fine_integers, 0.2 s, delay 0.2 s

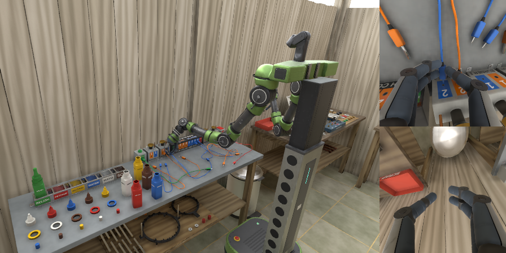R 483 -460 270, 43 -11 -90, 19 98 -3, 23, tips 0 -21 146, 12 19 147, -12 19 147. L 609 465 49, 4 15 -99, 13 98 15, 6, tips 0 12 144, 12 -11 146, -12 -12 146. Base. Camera -673 1376 902, 71 -60 -38, -63 -78 5
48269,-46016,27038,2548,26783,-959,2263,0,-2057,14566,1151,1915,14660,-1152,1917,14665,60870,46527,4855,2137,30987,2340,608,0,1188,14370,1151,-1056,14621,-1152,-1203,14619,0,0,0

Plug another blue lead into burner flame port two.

48304,-46034,27022,2549,26786,-958,2295,0,-2064,14563,1152,1978,14676,-1151,1942,14705,62989,46570,4909,2195,31485,2361,0,0,-367,13699,1152,354,14010,-1152,250,13965,6,-5,-1
